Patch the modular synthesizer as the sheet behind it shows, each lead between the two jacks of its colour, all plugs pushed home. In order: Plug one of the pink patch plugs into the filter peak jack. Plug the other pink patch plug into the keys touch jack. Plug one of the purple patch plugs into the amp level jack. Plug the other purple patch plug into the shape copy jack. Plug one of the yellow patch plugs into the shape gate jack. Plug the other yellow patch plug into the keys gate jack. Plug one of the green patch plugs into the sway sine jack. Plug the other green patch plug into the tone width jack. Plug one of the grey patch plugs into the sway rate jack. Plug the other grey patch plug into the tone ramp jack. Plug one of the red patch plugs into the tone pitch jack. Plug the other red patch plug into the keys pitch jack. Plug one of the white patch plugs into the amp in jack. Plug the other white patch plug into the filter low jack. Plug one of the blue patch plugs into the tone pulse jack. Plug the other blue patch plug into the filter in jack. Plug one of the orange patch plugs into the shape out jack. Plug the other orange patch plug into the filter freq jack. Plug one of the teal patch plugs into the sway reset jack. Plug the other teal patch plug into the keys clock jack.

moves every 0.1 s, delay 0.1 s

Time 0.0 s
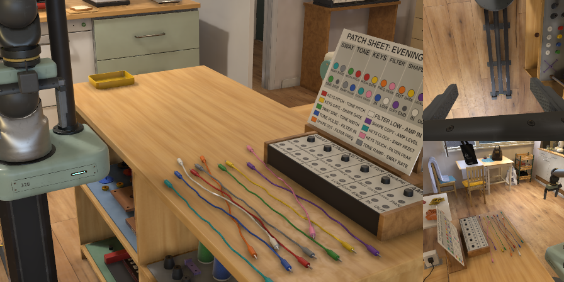C523 R414599500500600500587500549110e381520581

hold
B501500502
B503500507
B506500513
B509500520
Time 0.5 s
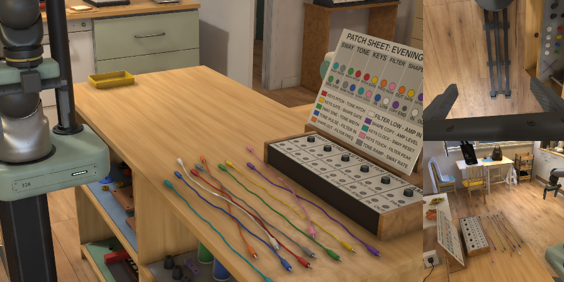C523 R416599500500600500587500550110e381520581

B513500527
B516499533
B519498539
B522498545
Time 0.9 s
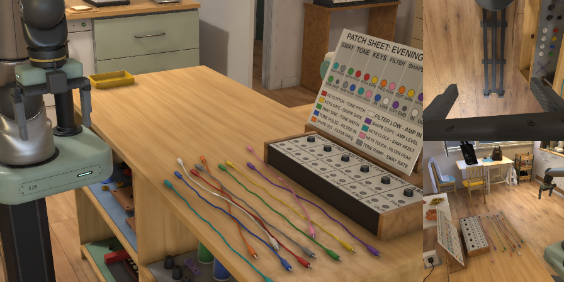C523 R428599499500600500582500557110e386520577

B526497551
B529496556
B532494561
B535491565
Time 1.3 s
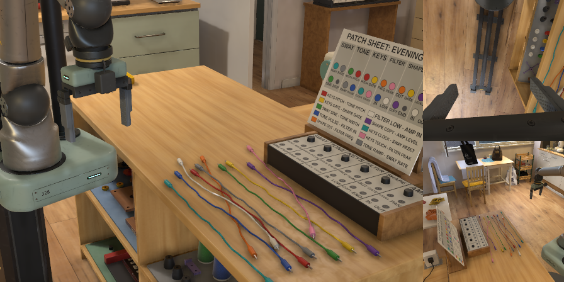C523 R450599499500600500572500570110e395520570

B538488569
B540485573
B542483576
B543479578
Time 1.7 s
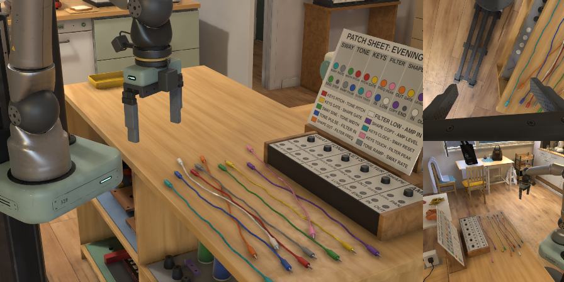C523 R476599501500600500555500584110e407520559

B544475581
B544472582
B542468583
B540466583
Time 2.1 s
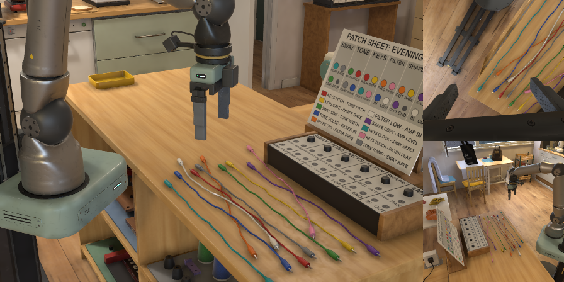C523 R503599506500600500532500595110e421520546

B538464583
B535462583
B532460581
B528459579
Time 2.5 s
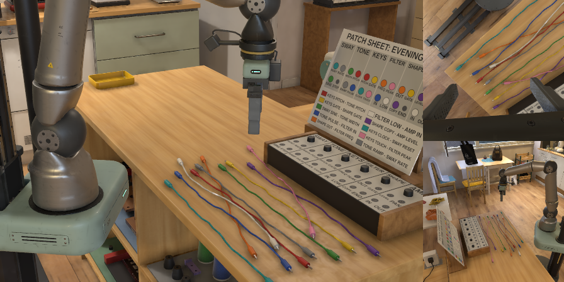C523 R523599514500600500507500600110e435520532

B524460577
B521461575
B517463571
B514465567
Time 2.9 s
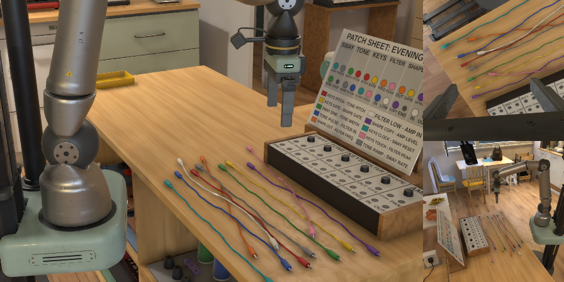C523 R534599524500600500484500599110e445520521

B511467563
B508469558
B506473553
B504476548
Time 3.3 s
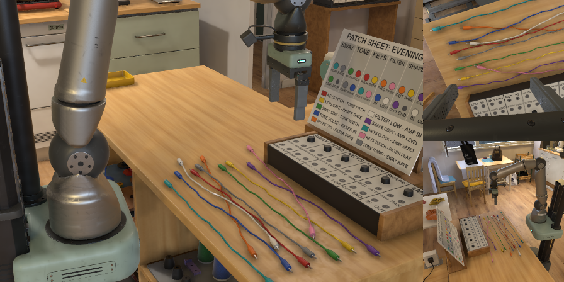C523 R538599532500600500466500594110e452520512

B503479542
B502482536
B501486530
B500490523
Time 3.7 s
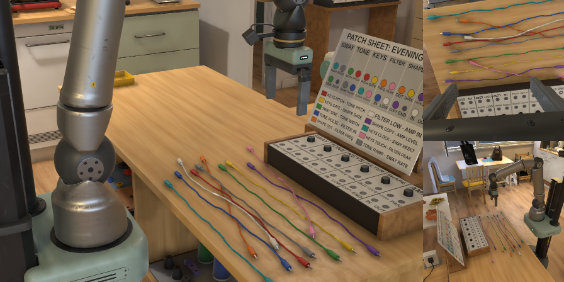C523 R538599538500600500454500589110e455520507

B500493517
B500495510
hold
hold
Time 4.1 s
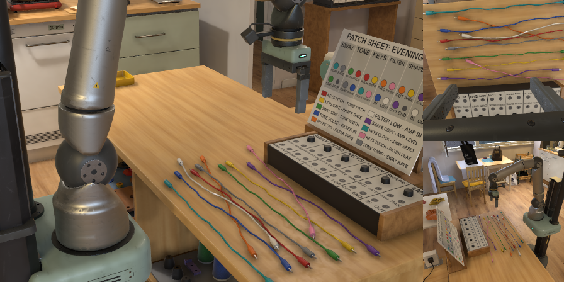C523 R537599540500600500450500587110e456520506

hold
hold
R500500500500499500482
R502501499498497501500
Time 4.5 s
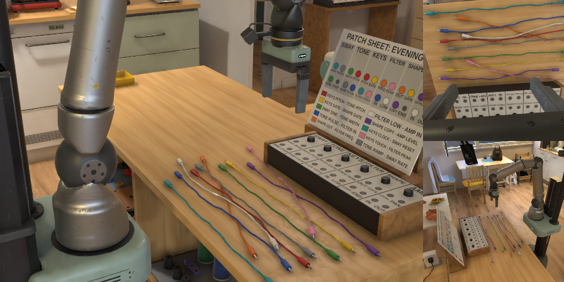C523 R537599540500600500450500587110e456520506

R503501497495493502475
R506502495491486503500
R510503494488480504482
R513503493485477506500
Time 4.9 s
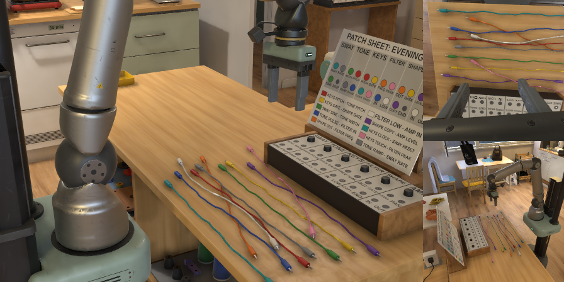C523 R539600539497599490437506577059e460521507

R514503492483476508482
R515503493482475509500
R516503494481475509484
R516502495481476510500
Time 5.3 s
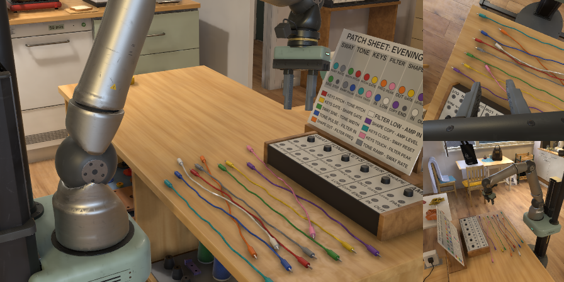C523 R546601536494593463412513546024e470525514

R516502497481477511500
R515502500482480511500
R513501501483483510500
R510500501487487507500
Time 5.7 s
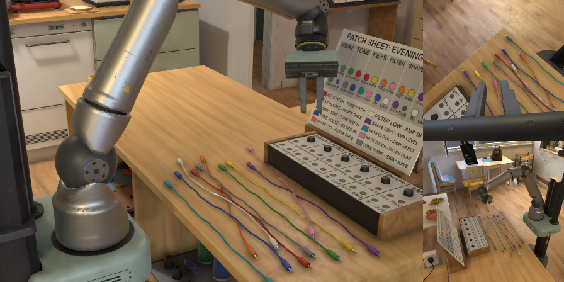C523 R552602535497578438401505512021e480531523

R506500502492492505500
R502500501496497502500
hold
hold
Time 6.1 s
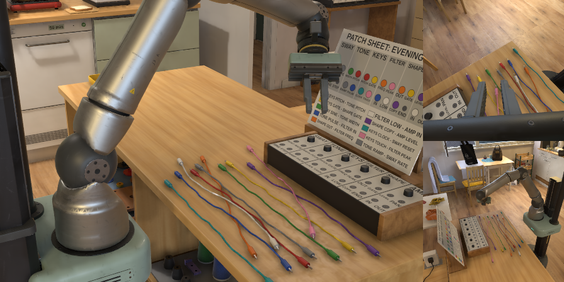C523 R555602535499571429400500501021e484535527

hold
hold
R500502500
R500507500e500507500
R500513500e500514500
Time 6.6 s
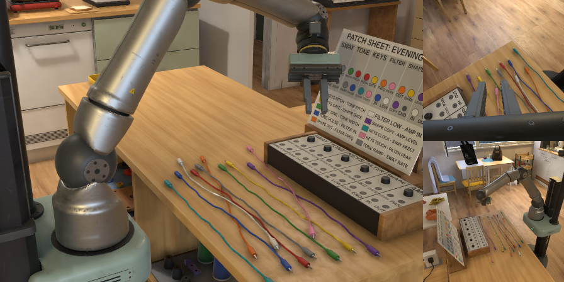C523 R555603535499571429400500502021e484535527

R500517500e500519500
R500521500e500520500
R500525500e501521500
R500524500e501521500
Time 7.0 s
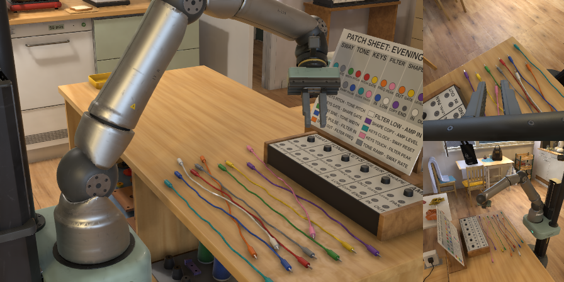C523 R555611535499571429400500502021e484542527

R500523500e500521500
R500521500e500521500
R500521500e500521500
R500521500e500521500
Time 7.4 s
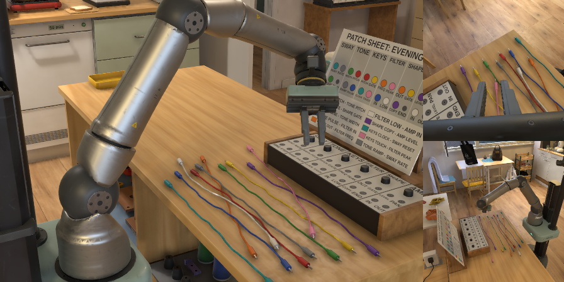C523 R555621535499571429400500502021e485551528

R500519500e500520500
R500519500e500520500
R500519500e500520500
R500521500e500520500
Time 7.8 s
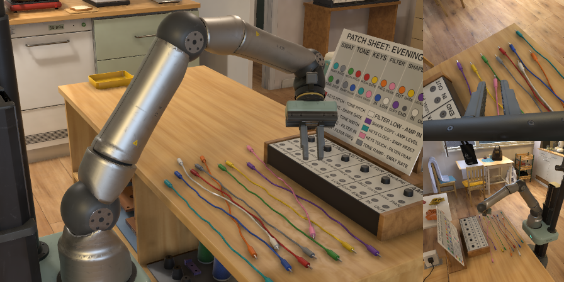C523 R555630535499571429400500502021e485560528

R500519500e500520500
R500519500e500520500
R500520500e500520500
R500520500e500520500
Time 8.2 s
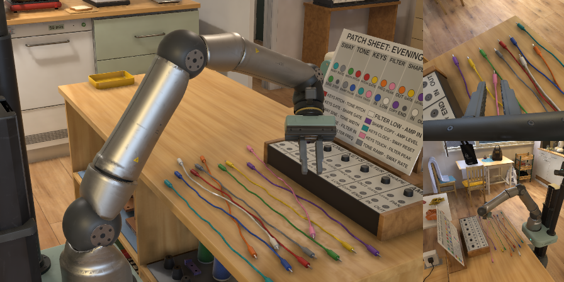C523 R555639535499571429400500502021e485569527

R500520500e500520500
R500520500e500520500
R500521500e500520500
R500519500e500520500
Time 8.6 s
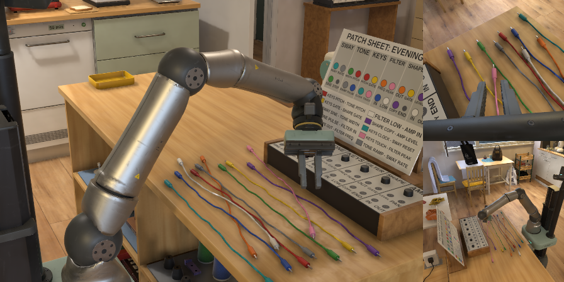C523 R555648535499571429400500502021e485578528

R500518500e499520500
R500516500e499520499
R500512500e499516499
R500506500e499509500
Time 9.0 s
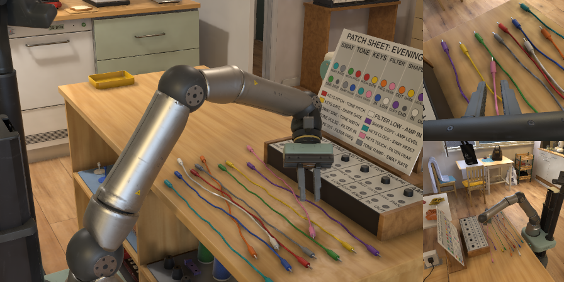C523 R555656535499571429400500502021e484587527

R500502500
hold
hold
hold
R500503497500500500497
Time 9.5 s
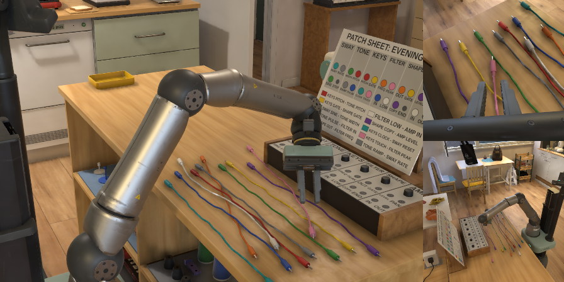C523 R555656535499571429400500502021e484589527

R500505492500500500496
R500508485
R499512480
R500514478
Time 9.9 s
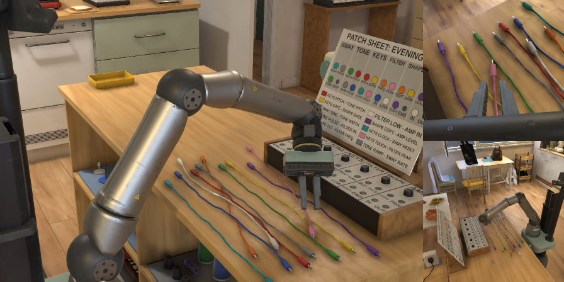C523 R555659531499571429400500502017e484589526

R500513480
R500512486
R500511491500500501500
R500510495
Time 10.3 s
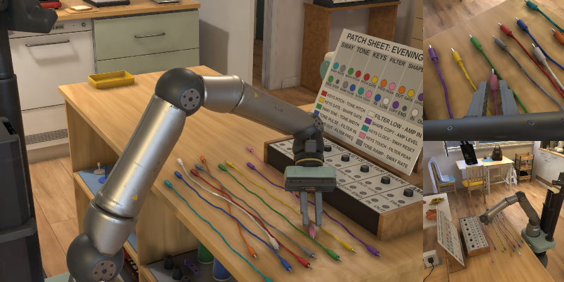C523 R555665523499571429400500502017e483587523

R499508497
hold
R500504499
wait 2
R500504499500500500482
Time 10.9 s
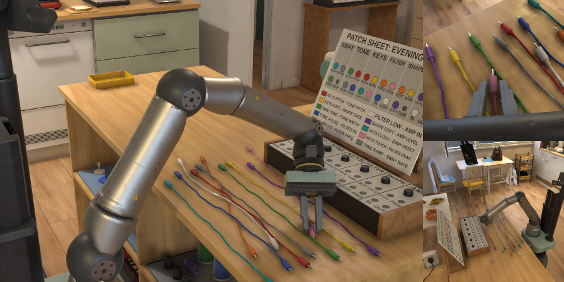C523 R555667522499570429400500502018e484588523

hold
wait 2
R500500499
R500491499
R501479501503502499500
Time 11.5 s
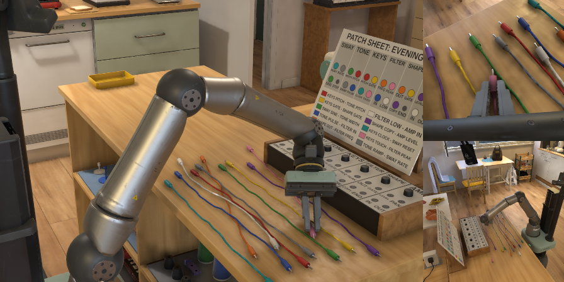C523 R555667522499570429400500502011e484588523

R502468506508505495500
R505466510514508491500
R506469512520511488500
R508475514523513486500
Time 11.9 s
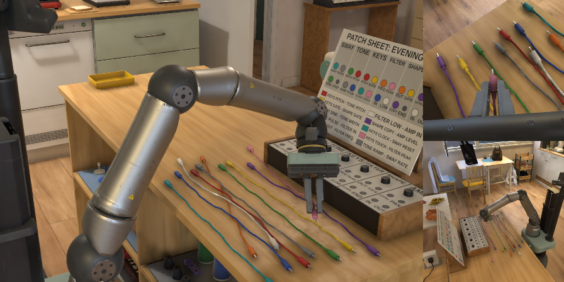C523 R556655524499578438401506509011e479584519

R508478517524514485500
R508483518524515486500
R508486519525514486500
R508490519525514485500
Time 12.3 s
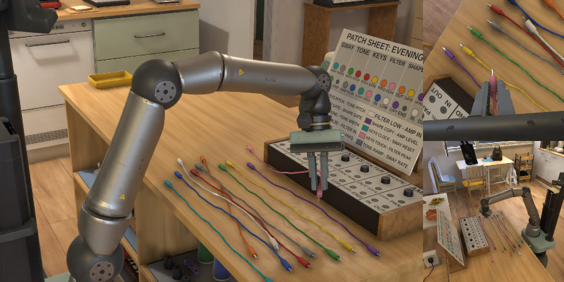C523 R559645531508595469408519534011e472580513

R507492519524514485500
R507495519524514485500
R506496519525514485500
R506497517525514485500
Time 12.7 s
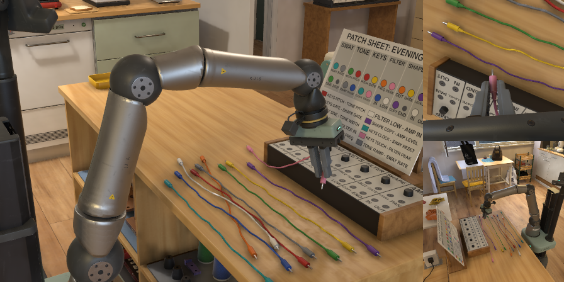C523 R562641540527596501423521561011e463576507

R507498517524515485500
R510500518524514485500
R514503521524513485500
R523506522518511489500
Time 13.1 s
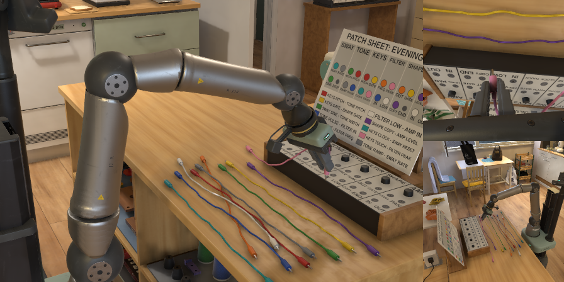C523 R566640548550582527442509581011e453574503

R535509525509506494500
R539510525
R531508519
R522505513
